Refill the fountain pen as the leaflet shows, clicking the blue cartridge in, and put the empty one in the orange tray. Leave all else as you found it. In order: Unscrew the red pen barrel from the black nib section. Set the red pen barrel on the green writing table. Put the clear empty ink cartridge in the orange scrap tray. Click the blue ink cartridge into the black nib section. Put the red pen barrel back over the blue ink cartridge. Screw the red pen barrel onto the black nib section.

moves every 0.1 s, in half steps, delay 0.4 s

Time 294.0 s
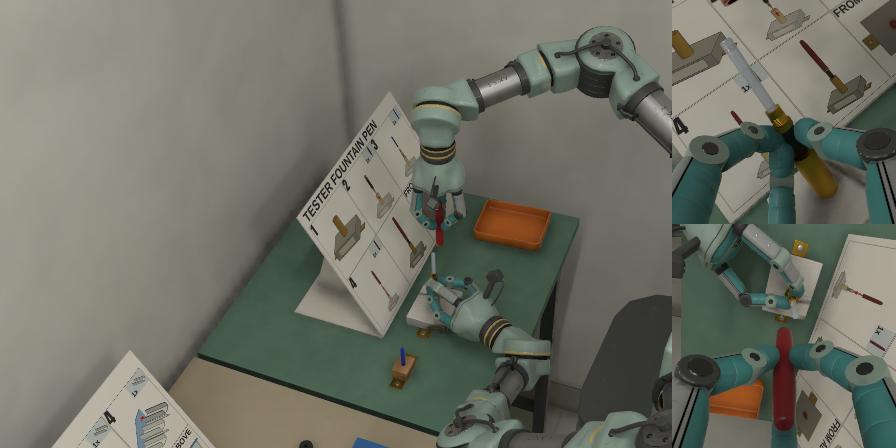C542 R522783563500600500425500566009t500488646i511507646m489507645e591713575 L516819558438500579579500562004t500517645i505495644m496496642e525798450

R529602519
R520608514
R516608510
R513596507
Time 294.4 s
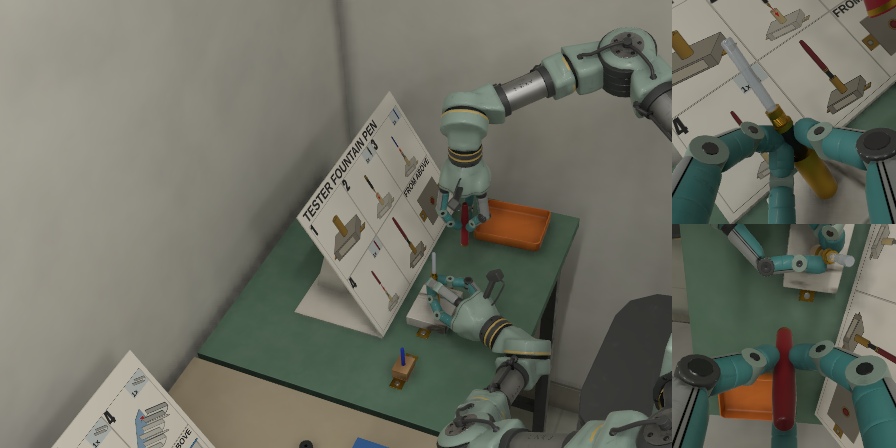C542 R534795574500600500433500575009t500488646i511507646m489507645e602720582 L517819558438500579579500562004t500516645i505495644m496496642e525798450

R509578503
R506556500
R504538499
R503520497
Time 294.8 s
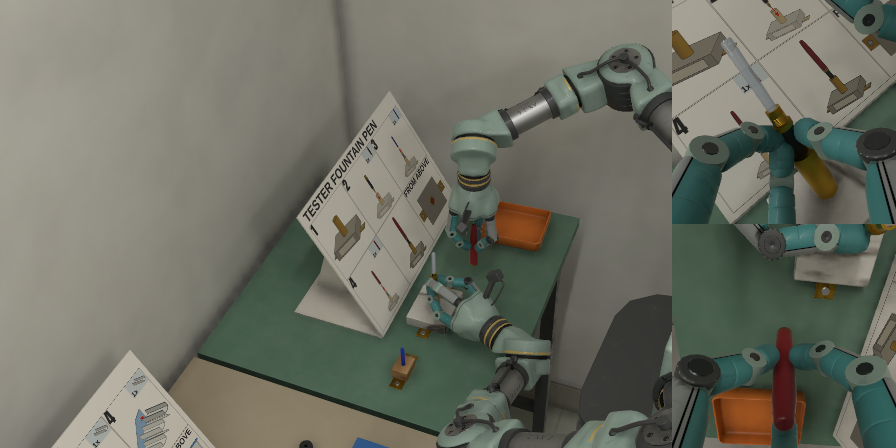C542 R537812577501600500435500576009t500488646i511507646m489507645e603729585 L517819558438501579579500562004t500516645i505495644m496496642e525798450

hold
Ri488494494m511493494
hold
hold
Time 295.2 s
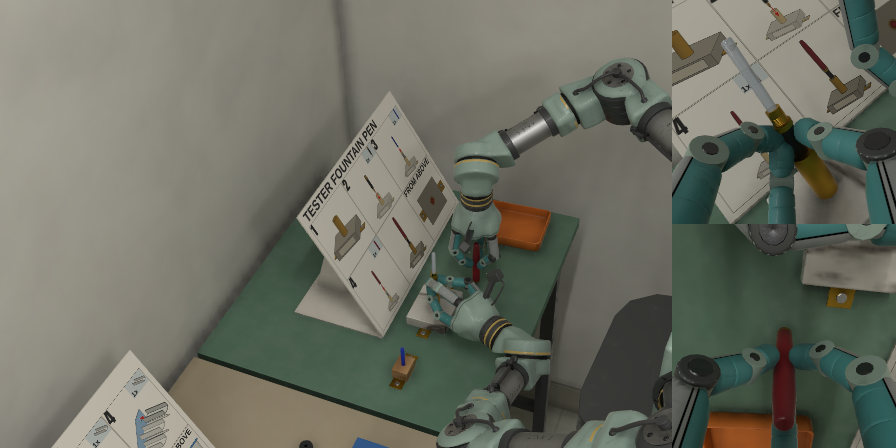C542 R539824578500600500435500576009t500488646i511506646m489507645e603736585 L517819558438501579579500562004t500516645i505495644m496496642e525798450

Rt500505498i494496497m506497497
Rt500499500i500499500m501500500
Rt500498500i501500500m499501500
Rt500497500i502501500m498501500
